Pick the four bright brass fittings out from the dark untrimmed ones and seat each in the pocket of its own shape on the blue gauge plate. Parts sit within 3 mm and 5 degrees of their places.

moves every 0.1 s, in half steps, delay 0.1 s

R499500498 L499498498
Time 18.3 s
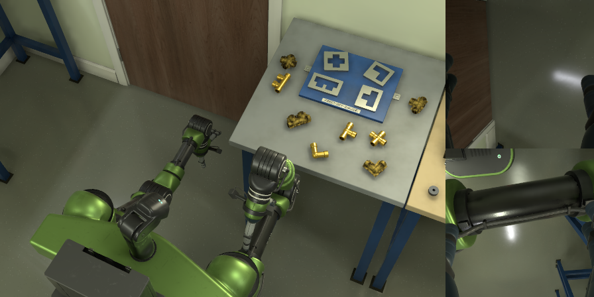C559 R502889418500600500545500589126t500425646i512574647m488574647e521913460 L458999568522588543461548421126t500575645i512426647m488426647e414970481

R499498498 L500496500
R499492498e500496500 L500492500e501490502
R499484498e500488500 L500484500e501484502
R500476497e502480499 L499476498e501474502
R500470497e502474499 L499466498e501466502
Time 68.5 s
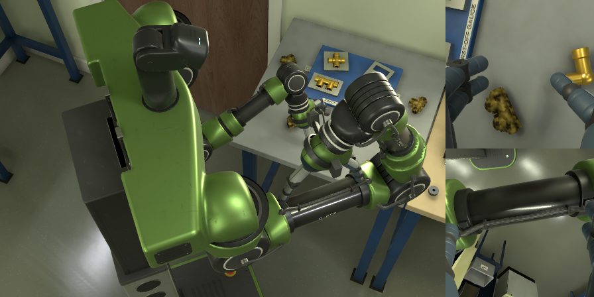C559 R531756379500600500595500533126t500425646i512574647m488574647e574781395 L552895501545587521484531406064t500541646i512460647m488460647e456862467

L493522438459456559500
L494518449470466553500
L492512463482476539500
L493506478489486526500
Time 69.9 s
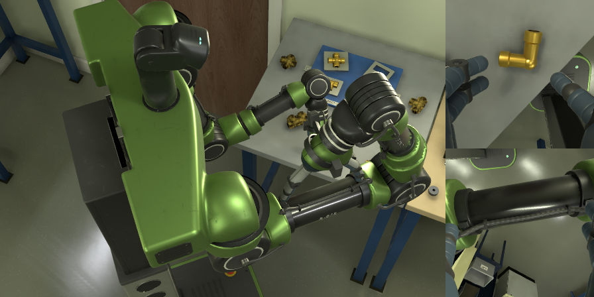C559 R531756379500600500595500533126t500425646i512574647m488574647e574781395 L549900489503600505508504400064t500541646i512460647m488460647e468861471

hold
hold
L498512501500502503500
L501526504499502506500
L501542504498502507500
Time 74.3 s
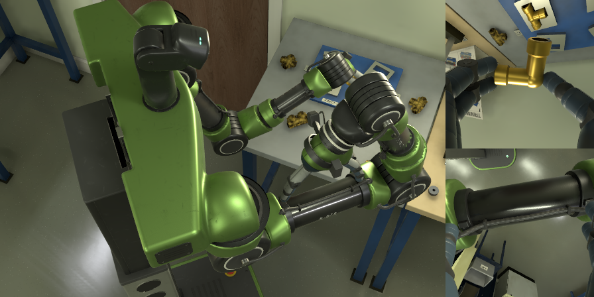C559 R532756379500600500595500533126t500425646i512574647m488574647e574781395 L581862525555580524453507588046t500532645i512469647m488469647e482857473

L562492571502574582500
L563492573493578576500
L567492577488582567500
L572492584484588555500
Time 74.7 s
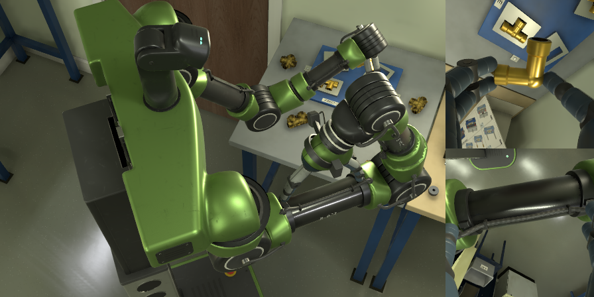C559 R532756379500600500595500533126t500425646i512574647m488574647e574781395 L592863537519598508496493600046t500532645i512469647m488469647e504843484

L574494587486588538500
L575494591490586520500
L569496583495576506500
L558496569496560498500
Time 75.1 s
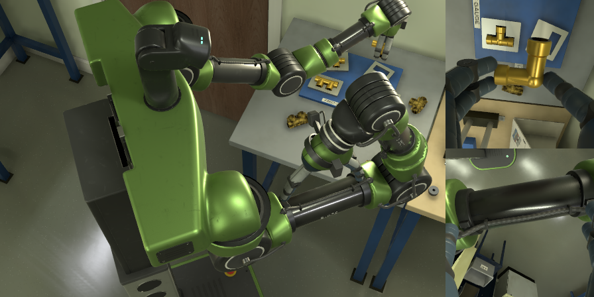C559 R532756379500600500595500533126t500425646i512574647m488574647e574781396 L605862551497600497546504589046t500532645i512469647m488469647e521823498

L541496547499542496500
L523496527499524496500
L511498511
L502496503500504497500
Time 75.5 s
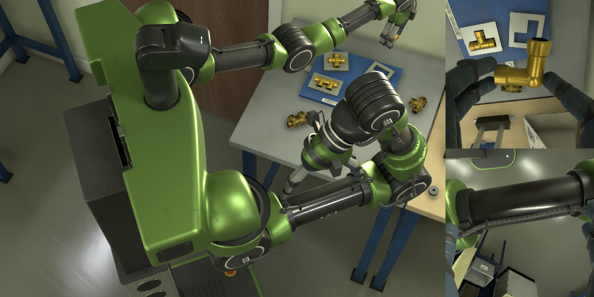C559 R531756379500600500595500533126t500425646i512574647m488574647e574781396 L612862560496600496565505575046t500532645i512469647m488469647e526808506

hold
hold
hold
hold
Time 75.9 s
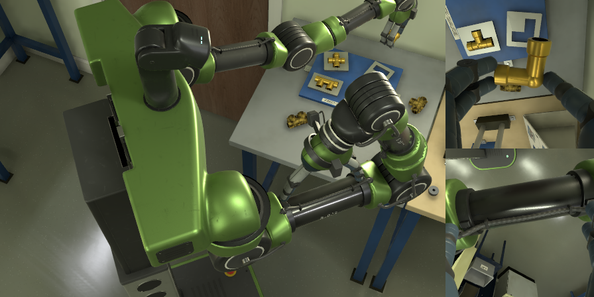C559 R531756379500600500595500533126t500425646i512574647m488574647e574781396 L613862560497600496566505575046t500532645i512469647m488469647e527806507

hold
L495496494
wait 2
L495496496
L495496496
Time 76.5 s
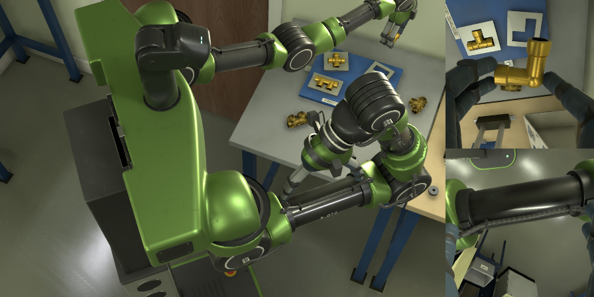C559 R531756379500600500595500533126t500425646i512574647m488574647e574781396 L613862560497600496566504575046t500532645i512469647m488469647e526807506

hold
hold
hold
R498506497e499512498 L498504497e504498502
R498518497e499524498 L498514497e504510502
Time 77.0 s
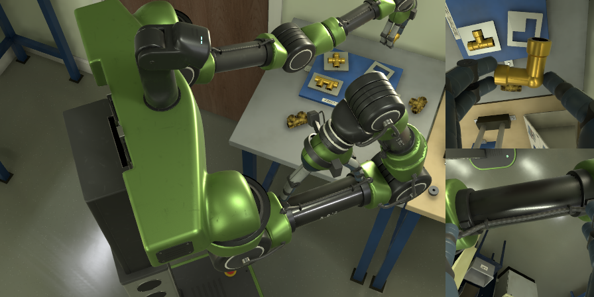C559 R531756379500600500595500533126t500425646i512574647m488574647e574781396 L612862560497600496566504575046t500532645i512469647m488469647e526807506

R498532497e499538498 L496530498e504524502
R499546498e499552498 L496544498e504536502
R499560498e499566498 L496556498e503544500
R499568498e497574500 L496564498e503548500
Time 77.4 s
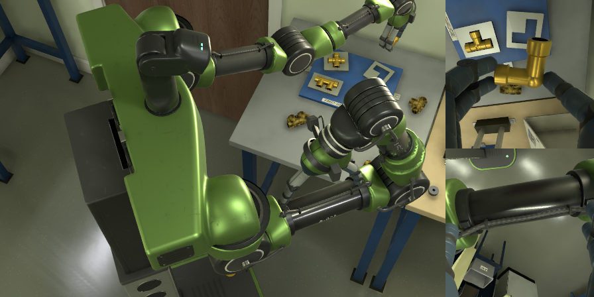C559 R531761379500600500595500533126t500425646i512574647m488574647e574786395 L612867560497600496566504575046t500532645i512469647m488469647e526812506

R498566497e499574498 L496564495e503548500
R496558498e499564498 L496554495e504546502
R496552498e500558500 L496550495e504546502
R496554498e500560500 L496550498e504546502
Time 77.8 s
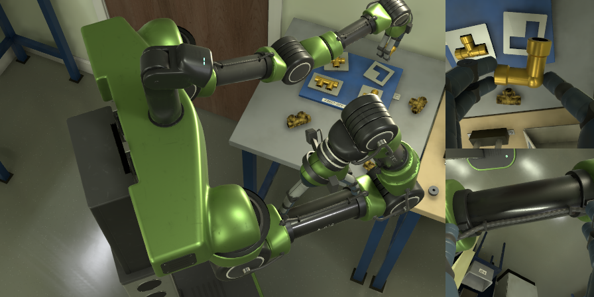C559 R532772379500600500595500533126t500425646i512574647m488574647e574797395 L613878560497600496566505575046t500532645i512469647m488469647e526822506

R498554497e499560498 L496552498e504546502
R498556497e499562498 L496554498e504546502
R498554497e499560498 L496550498e504546502
R498554497e499562498 L496552498e504546502
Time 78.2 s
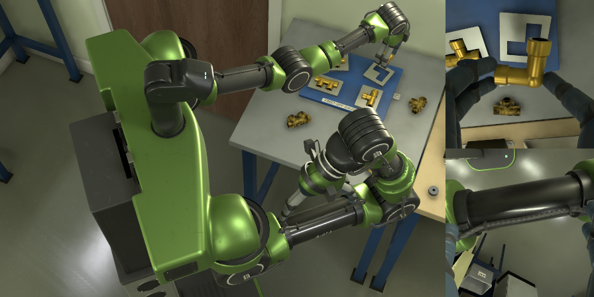C559 R532781379500600500595500533126t500425646i512574647m488574647e574806395 L612888560497600496566504575046t500532645i512469647m488469647e526831506

R498554497e499560498 L496550498e504546502
R498554497e499560498 L498550497e504546502
R498548497e500554500 L498546497e504548502
R498538497e501544502 L498536497e504544502
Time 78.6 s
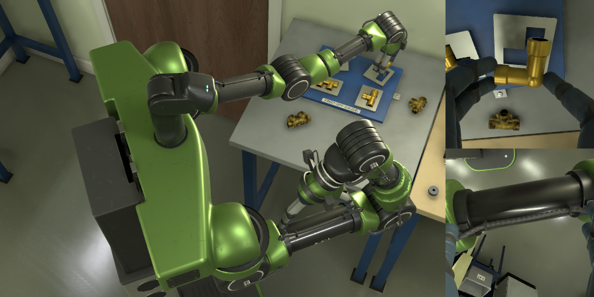C559 R532791379500600500595500533126t500425646i512574647m488574647e574816395 L612897560497600496566504575046t500532645i512469647m488469647e526841506

R496524498 L496520498
R496510498
hold
hold
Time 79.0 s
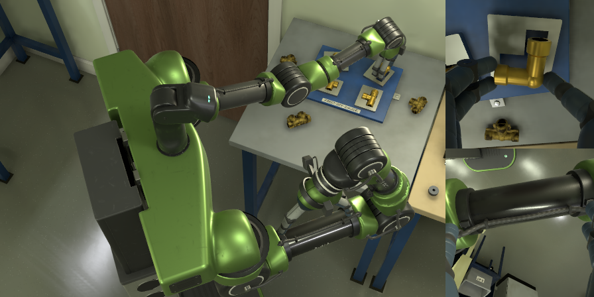C559 R532796379500600500595500533126t500425646i512574647m488574647e574820396 L613902560497600496566504575046t500532645i512469647m488469647e526847506

Lt500491499i500509498m500509498
hold
L498498497
hold
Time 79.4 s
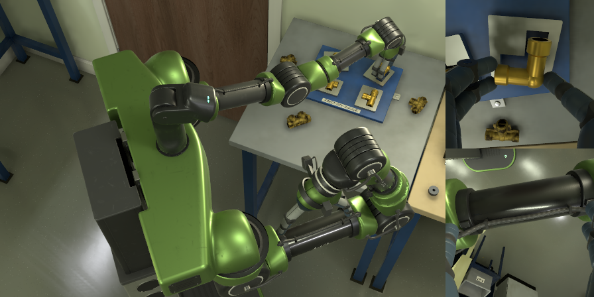C559 R531796379500600500595500533126t500425646i512574647m488574647e574821396 L612902560497600496566505575046t500533645i512469647m488469647e526847506

L496500498500500497500
L494506499501498494500
L494512499500498493500
L496514501
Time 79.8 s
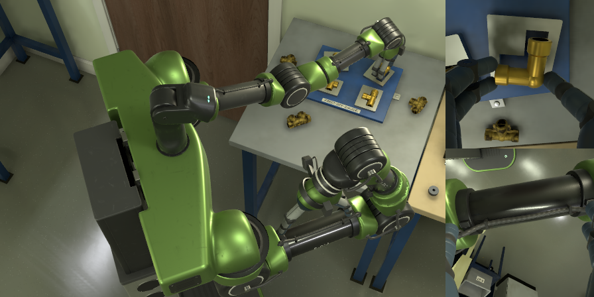C559 R531796379500600500595500533126t500425646i512574647m488574647e574821396 L612903560499600496566504575046t500533646i512469647m488469647e526849506

L497514500
L496512498
L498508497
hold
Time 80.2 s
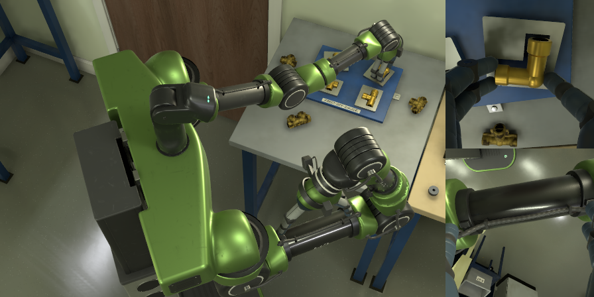C559 R531796379500600500595500533126t500425646i512574647m488574647e574821396 L612905560501600496566503575046t500533646i512469647m488469647e525850506

L498500497
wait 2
Lt500493499i500506499m500505499
R499500498 L496498498t500498500i500502500m500502500
Lt500501500i500499500m500499500
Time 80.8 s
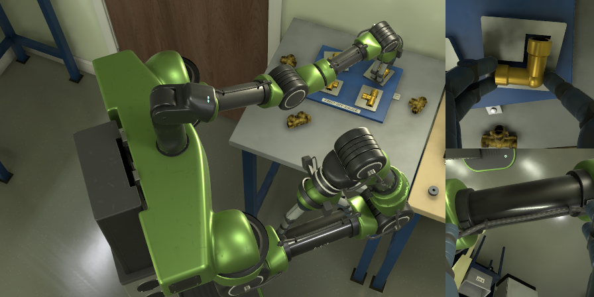C559 R531796379500600500595500533126t500425646i512574647m488574647e574821396 L612906560501600496566502575046t500533646i512469647m488469647e525850506

Lt500502500i500498500m500498500
Lt500504500i500496500m500497500
Li500496500m500497500
Lt500503500m500497500
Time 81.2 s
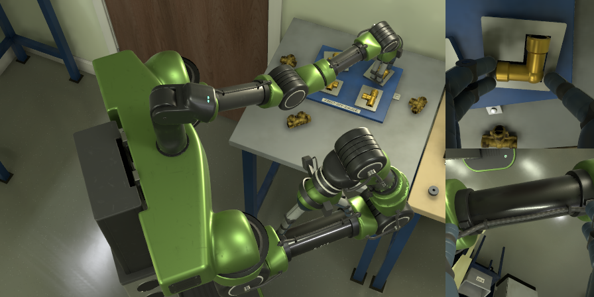C559 R532796379500600500595500533126t500425646i512574647m488574647e574821396 L612906560501600496566502575050t500535646i512467647m488467647e525850506

Lt500501500
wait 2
L498480497t500504500i500495500m500495500
L493460498t500513500i500487500m500486500
L467432503t500514500i500486500m500486500
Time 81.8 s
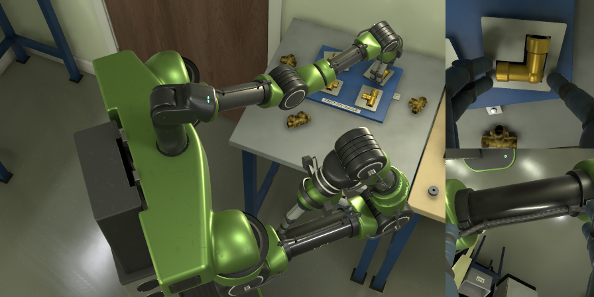C559 R532796379500600500595500533126t500425646i512574647m488574647e574821396 L612906560501600496566503575057t500538646i512464647m488464647e525850506

L435416507
L407402511
L396400512500500500500
L403410511
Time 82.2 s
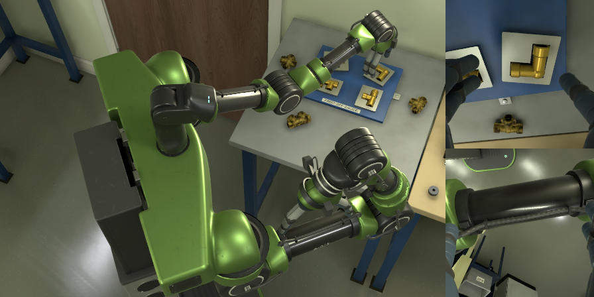C559 R532796379500600500595500533126t500425646i512574647m488574647e574821396 L604893562501600497566502575084t500551646i512451647m488451647e520858506

L422428510
L446452506
L470472503
L484486499
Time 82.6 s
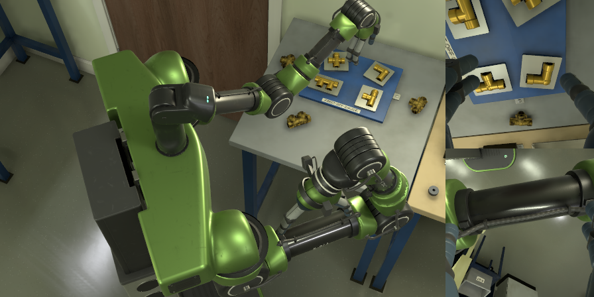C559 R531796379500600500595500533126t500425646i512574647m488574647e574821396 L590880564502600497566501575084t500552646i512450647m488450647e514863508

hold
hold
hold
hold
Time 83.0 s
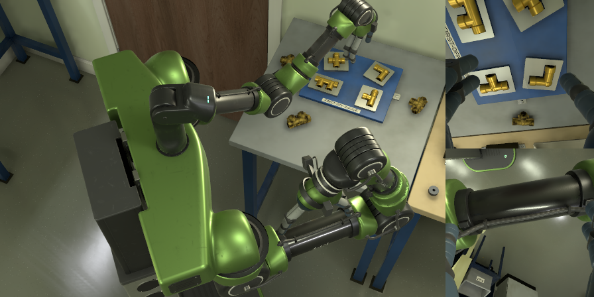C559 R531796379500600500595500533126t500425646i512574647m488574647e574821396 L589879564501600496566502575084t500552646i512450647m488450647e514863509

L499498498
L500498500
hold
L500498500
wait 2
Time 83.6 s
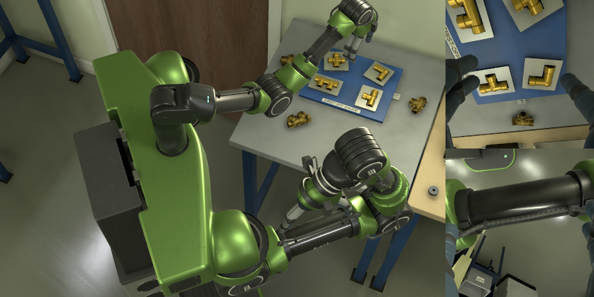C559 R532796379500600500595500533126t500425646i512574647m488574647e574821396 L589879564501600496566502575084t500552646i512450647m488450647e514863509

hold
hold
hold
hold
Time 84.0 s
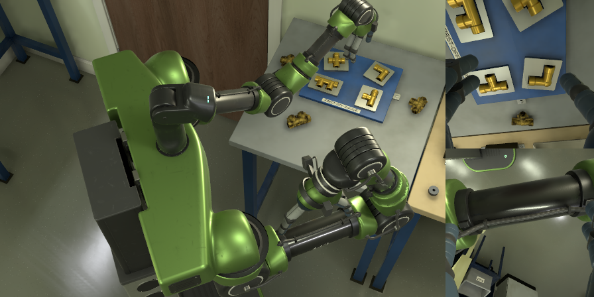C559 R532796379500600500595500533126t500425646i512574647m488574647e574821396 L589879564501600496566502575084t500552646i512450647m488450647e514863509

hold
hold
hold
hold
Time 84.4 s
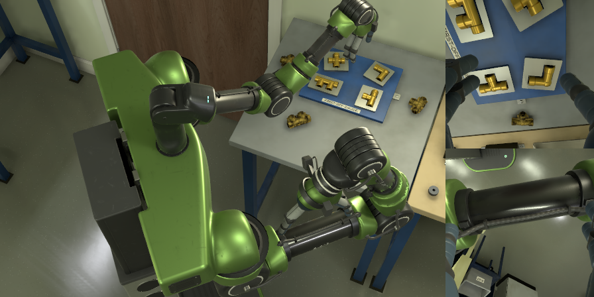C559 R532796379500600500595500533126t500425646i512574647m488574647e574821396 L589879564501600496566502575084t500552646i512450647m488450647e514863509

done
